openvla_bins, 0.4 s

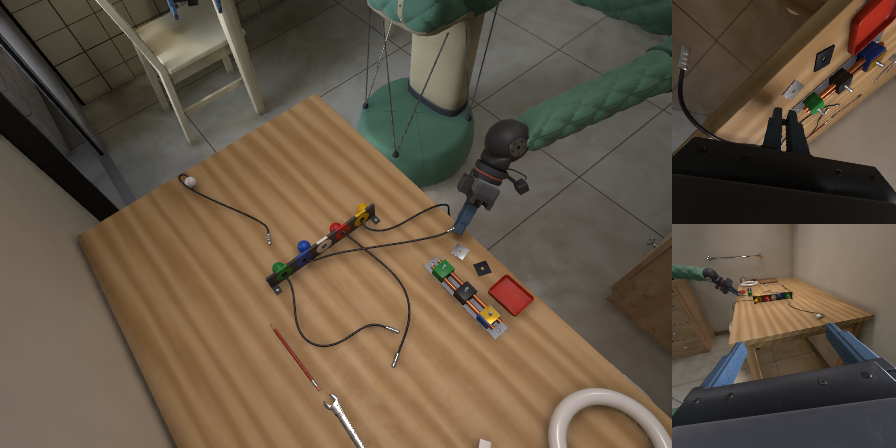R -386 -596 1197, 37 86 -36, -92 28 -27, 110. L 275 7 956, -36 85 38, -13 36 -92, 8. Camera 1642, -10 -50 -86

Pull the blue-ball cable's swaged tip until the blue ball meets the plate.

128 128 128 128 128 128 255 133 123 126 115 129 125 0
